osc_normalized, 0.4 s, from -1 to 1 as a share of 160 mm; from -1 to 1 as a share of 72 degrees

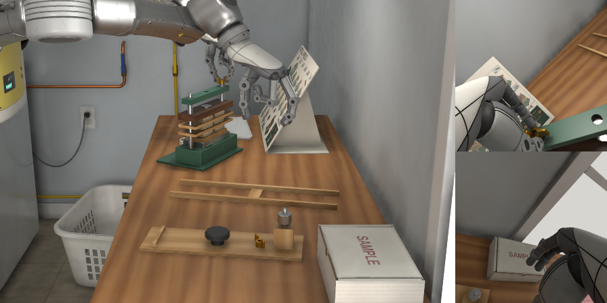R 703 -296 301, 0 0 -100, 86 -51 0, 66, tips 12 10 134, 26 92 136, 7 92 135, -11 44 71. L 621 423 228, 0 0 -100, -96 28 0, 6, tips 16 -36 134, 17 -68 135, 7 -48 68, -11 -46 61. Base. Camera 606 -1577 639, 2 95 -31, 100 -2 0

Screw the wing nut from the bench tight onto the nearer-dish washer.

[0.000, 0.000, 0.000, 0.000, 0.000, 0.000, -0.28, 0.000, 0.000, 0.000, 0.000, 0.000, 0.000, 0.000, 0.000, 0.000, 0.000, 0.000, 0.000, -0.031, 0.011, 0.028, 0.000, 0.000, 0.000, 0.62, -0.015, 0.069, 0.001, -0.002, -0.074, 0.004, 0.001, 0.001, 0.009, 0.000, 0.012, 0.030, 0.000, 0.000, 0.000]
